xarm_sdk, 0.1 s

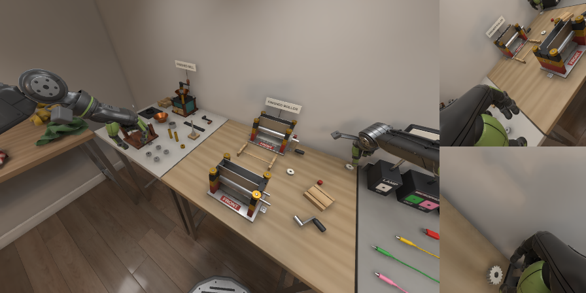R 606 -550 54, -12 -23 -97, 87 -49 1, 22, tips 14 21 124, 15 73 125, 7 44 74, -10 40 66, -21 39 60. L 452 307 232, 0 0 -100, -64 77 0, 36, tips 15 -21 125, 24 -72 125, 6 -73 126, -10 -41 66, -21 -39 60. Base. Camera 106 6 549, 74 6 -67, 8 -100 0
right.set_servo_cartesian([605.8, -549.9, 53.6, 179.6, 15.1, 60.3])
right.set_gripper_position(199)
right.move_thumb(14.5, 20.9, 124.0)
right.move_index(14.9, 73.3, 125.3)
right.move_middle(6.6, 43.5, 74.1)
right.move_ring(-9.7, 40.0, 66.1)
right.move_little(-21.4, 38.9, 59.5)
left.set_servo_cartesian([451.5, 307.1, 232.1, -179.9, 0.0, -140.4])
left.set_gripper_position(322)
left.move_thumb(15.3, -20.9, 124.7)
left.move_index(24.3, -72.0, 125.3)
left.move_middle(6.5, -72.6, 125.5)
left.move_ring(-9.9, -40.7, 65.5)
left.move_little(-21.5, -39.1, 59.6)
base.move(0.0, 0.0, 0.0)

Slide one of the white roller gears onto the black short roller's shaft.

right.set_servo_cartesian([605.9, -550.1, 49.5, 179.7, 15.0, 60.3])
right.move_thumb(14.8, 20.2, 123.9)
right.move_index(14.8, 73.3, 125.2)
right.move_middle(6.6, 43.6, 74.2)
right.move_ring(-9.7, 40.0, 66.0)
right.move_little(-21.3, 38.9, 59.6)
left.set_servo_cartesian([451.6, 307.2, 232.1, -179.9, 0.0, -140.4])
left.set_gripper_position(325)
left.move_thumb(15.2, -21.1, 124.7)
left.move_middle(5.7, -72.4, 125.6)
left.move_ring(-9.9, -40.7, 65.7)
left.move_little(-21.3, -39.1, 59.6)
base.move(0.1, 0.0, 0.0)
